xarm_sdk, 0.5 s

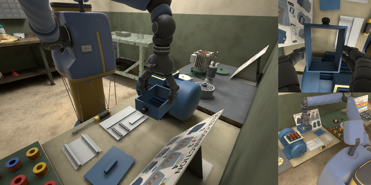R 822 -25 227, 0 0 -100, -99 -16 0, 111, tips 0 -68 177, 15 65 178, -15 65 178. Camera 1154 -418 534, -65 57 -51, 65 76 2
arm.set_servo_cartesian([821.6, -24.5, 226.8, -179.9, 0.0, -80.5])
arm.set_gripper_position(618)
arm.move_thumb(0.0, -68.1, 176.7)
arm.move_index(15.2, 65.1, 178.1)
arm.move_middle(-15.2, 65.1, 178.2)

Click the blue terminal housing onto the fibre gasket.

arm.set_servo_cartesian([777.3, 37.6, 329.9, -180.1, -0.1, -81.6])
arm.set_gripper_position(535)
arm.move_thumb(0.0, -18.2, 169.9)
arm.move_index(15.2, 25.6, 174.7)
arm.move_middle(-15.2, 25.6, 174.4)
